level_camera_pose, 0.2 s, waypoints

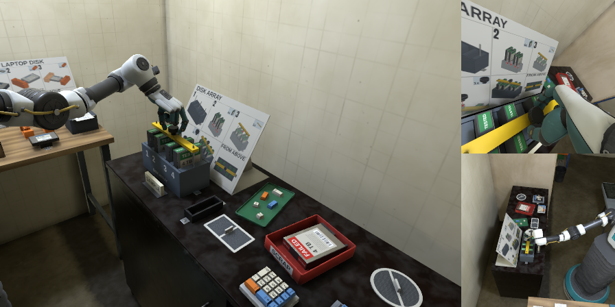R -176 443 963, 0 100 0, 98 0 -18, 41, tips 15 19 124, 23 75 126, 7 75 125, -10 40 64, -22 39 58. Base. Camera 638, 3 48 87, 100 -6 0
R456611491500600500598500482041t500500500i500500500m500500500r500500500l500500500 B500500500

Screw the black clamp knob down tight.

R456610490500600500599500511041r500500502l500500501
